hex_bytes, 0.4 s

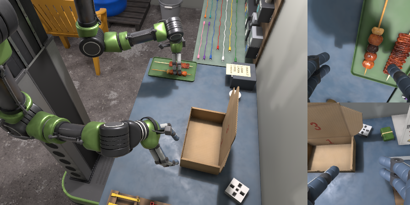R 37 683 340, 64 77 -8, -18 5 -98, 66, tips 0 -42 145, 12 41 147, -12 42 146. L 91 817 869, 9 98 -19, 13 18 98, 97, tips 0 58 146, 12 -56 147, -12 -56 147. Base. Camera 1684, -3 79 61, 100 4 0

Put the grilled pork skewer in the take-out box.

80080080080080080079780080080080080080080080080082384181C7D188986E3B9800800800800800800800800800800800800
